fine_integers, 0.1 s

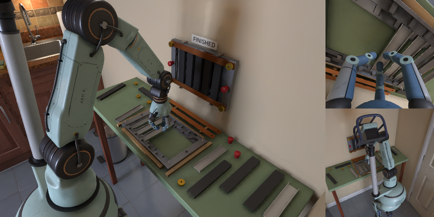R 367 54 52, 2 0 -100, 1 100 0, 19, tips 0 -17 147, 15 8 146, -15 9 146. Base. Camera -67 -503 677, 50 63 -59, 78 -63 -2
36674,5430,5239,99,31228,5,1863,0,-1742,14689,1497,840,14621,-1492,887,14649,0,0,0

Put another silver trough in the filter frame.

37579,1615,6639,96,31249,-5,1865,0,-1753,14690,1481,818,14617,-1567,840,14662,-22,19,0
